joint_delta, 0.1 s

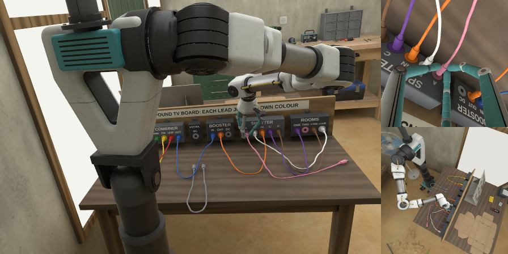R joints 64 49 -90 102 55 -61 -47, 634 -216 67, 30 10 -95, -31 95 0, 12, tips 0 -16 199, 10 8 199, -3 8 197. Torso joints 486. Base. Camera -497 -338 616, 87 29 -40, 27 -96 -11

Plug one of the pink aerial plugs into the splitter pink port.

R508496495495515491469509t500494500i506503500m492503501 B500500500
